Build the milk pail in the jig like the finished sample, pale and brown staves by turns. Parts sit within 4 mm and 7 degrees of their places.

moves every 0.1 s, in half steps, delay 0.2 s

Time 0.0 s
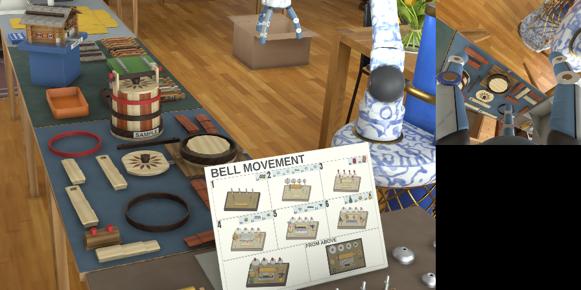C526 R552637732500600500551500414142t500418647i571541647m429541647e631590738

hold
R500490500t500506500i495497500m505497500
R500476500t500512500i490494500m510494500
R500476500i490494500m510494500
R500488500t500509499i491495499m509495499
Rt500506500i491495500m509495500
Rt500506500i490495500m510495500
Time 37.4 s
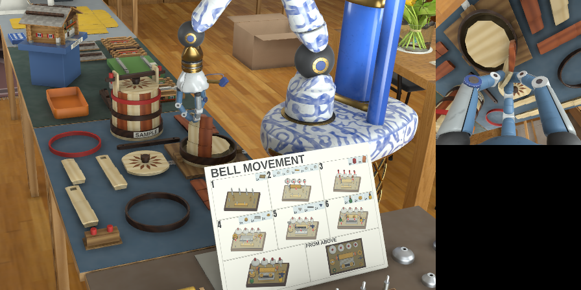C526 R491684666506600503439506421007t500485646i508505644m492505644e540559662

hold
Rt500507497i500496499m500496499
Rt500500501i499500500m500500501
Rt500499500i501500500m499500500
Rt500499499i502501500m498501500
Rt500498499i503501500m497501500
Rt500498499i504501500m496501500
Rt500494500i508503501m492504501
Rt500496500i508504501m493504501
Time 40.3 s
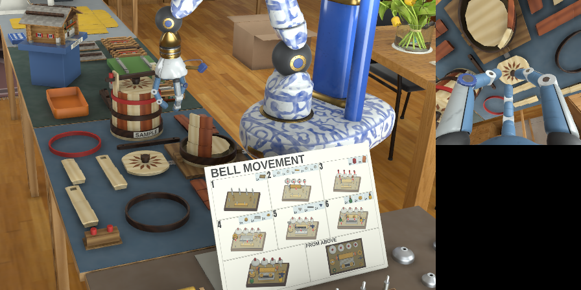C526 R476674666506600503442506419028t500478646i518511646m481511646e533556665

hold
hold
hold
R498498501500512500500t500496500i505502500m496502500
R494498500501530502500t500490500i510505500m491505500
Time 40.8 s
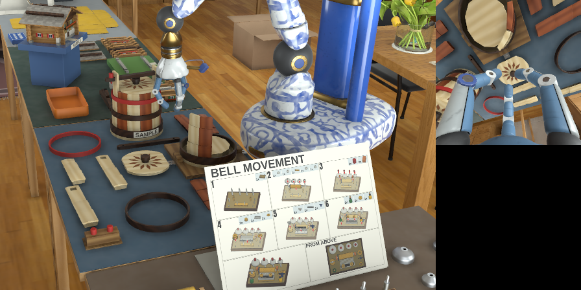C526 R477674666506600503442506419028t500478646i518511646m481511646e533556665

R484500496502556501500t500485500i514508500m486508500
R475502495503578503500t500484500i514509500m485508500
R460508491503596503500
R445516489503606503500
R429526486503610503500
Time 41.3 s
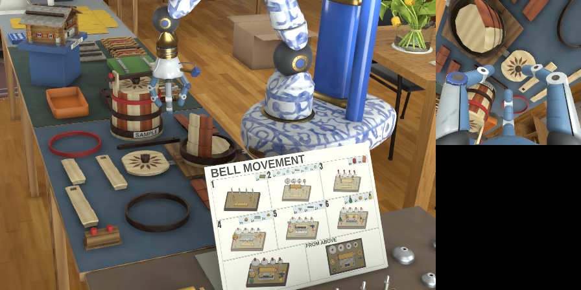C526 R473674665505600502412506453060t500461646i532519646m467519646e531557664

R418534483504610505500i501500500
R407540482504610505500
R400546480502610506500
R394552479502610506500
R392554480502610506500
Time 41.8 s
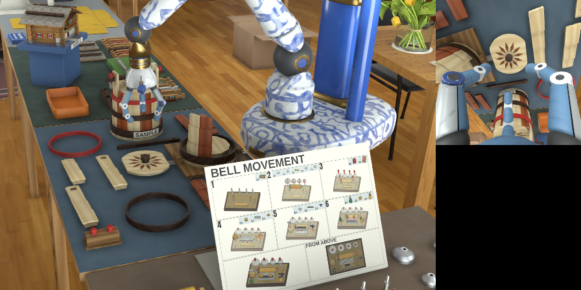C526 R452682661505600501412504548068t500458646i536521646m464521646e514566655

R394556479502610506500
R396558479502610506500
R401558482502610506500
R409556483500610506500
R421550486500610506500
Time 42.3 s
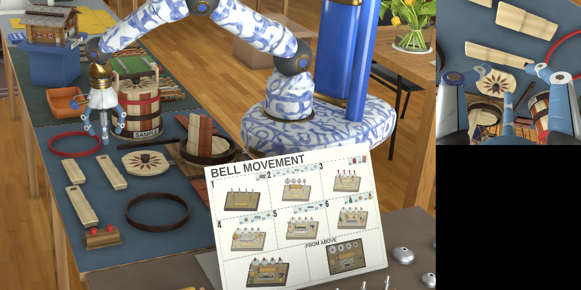C526 R425697656504600501491500600068t500458646i536521646m463521646e494590643

R434546488499610504500
R449538490499602504500
R465532494499592504500
R479520498499568504500
R489510499499544502500
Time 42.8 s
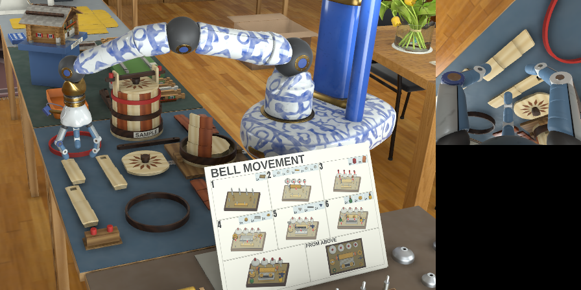C526 R408709652502600500576499565068t500458646i536521646m463521646e483615642

R496504499499522502500
hold
hold
hold
hold
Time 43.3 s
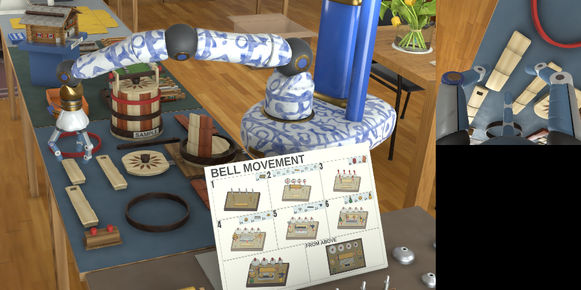C526 R406711652500600499591500541068t500458646i536521646m463521646e481620642

R500506500
R502516501
R502528501
R502536501
R502536499
R500532500
